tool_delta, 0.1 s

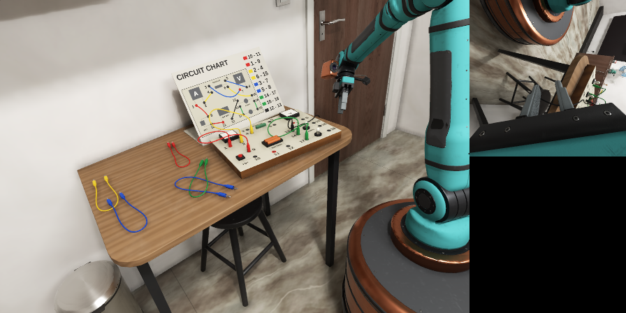R 373 529 1124, -29 67 -69, 3 -71 -70, 30. Base. Camera 1298, -8 52 85, 99 15 0

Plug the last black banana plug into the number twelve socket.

R504513508477505541500
